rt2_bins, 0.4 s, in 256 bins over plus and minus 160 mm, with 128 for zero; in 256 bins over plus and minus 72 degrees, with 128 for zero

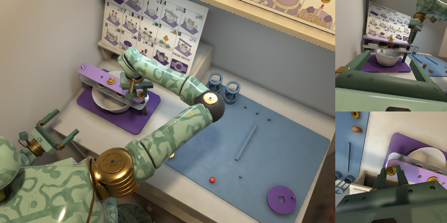R 403 -363 1010, 0 -1 -100, 26 97 0, 28. L 391 -64 979, 48 -88 4, -88 -48 -1, 110. Base. Camera -190 -333 2025, 43 -9 -90, -29 -96 -4

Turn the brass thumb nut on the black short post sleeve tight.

0 128 128 127 128 128 117 255 128 128 128 128 128 128 0 128 128 128
